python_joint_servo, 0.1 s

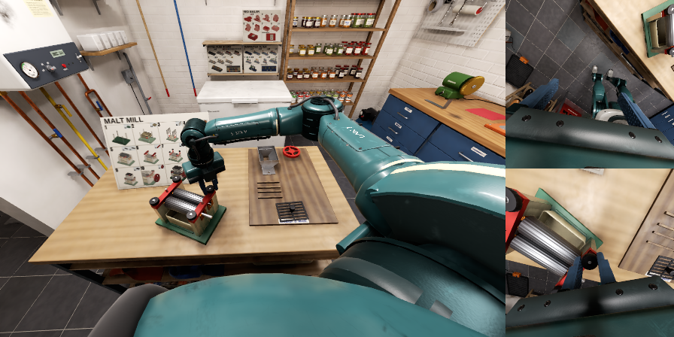R joints 85 30 -95 91 -94 83 61, 486 -116 138, 0 0 -100, 1 -100 0, 27. L joints 127 71 -94 128 120 -106 62, 298 272 368, 0 0 -100, 0 -100 0, 110. Torso joints 496. Base. Head -32 43. Camera 100 -43 569, 62 -39 -68, -53 -85 0
right.servo_j([1.491, 0.529, -1.662, 1.596, -1.644, 1.440, 1.061])
right.gripper.move(0.027)
left.servo_j([2.220, 1.231, -1.641, 2.242, 2.092, -1.853, 1.080])
left.gripper.move(0.110)
torso.move(0.496)
base.move(0.000, 0.000, 0.000)
head.move(-0.556, 0.749)

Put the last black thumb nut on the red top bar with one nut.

right.servo_j([1.488, 0.531, -1.663, 1.595, -1.646, 1.438, 1.528])
right.gripper.move(0.000)
left.servo_j([2.218, 1.230, -1.642, 2.243, 2.091, -1.851, 1.081])
head.move(-0.553, 0.748)
